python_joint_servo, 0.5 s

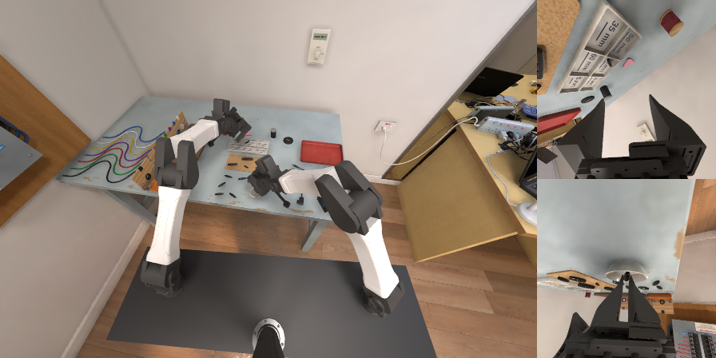R joints 43 42 95 1 81 -9, 443 82 27, 38 57 -73, -83 56 1, 9. L joints 7 57 53 17 77 -39, 722 209 123, 75 -32 -58, 61 69 40, 75. Camera 26 5 716, 58 4 -82, 7 -100 0
right.servo_j([0.747, 0.741, 1.652, 0.009, 1.410, -0.165])
right.gripper.move(0.009)
left.servo_j([0.119, 0.989, 0.931, 0.290, 1.342, -0.688])
left.gripper.move(0.075)

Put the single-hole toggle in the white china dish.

right.servo_j([0.747, 0.764, 1.651, -0.015, 1.410, -0.165])
right.gripper.move(0.024)
